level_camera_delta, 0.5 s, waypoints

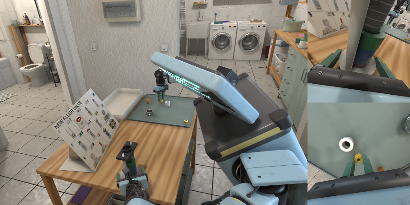R 18 705 1382, -1 100 0, -77 -1 -64, 24. L -145 711 671, -24 32 92, 97 -1 25, 99. Base. Camera 1553, -3 47 88, 100 6 0

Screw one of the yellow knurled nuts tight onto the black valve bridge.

R485432435500485500489 L500505500500500500489 B500500500
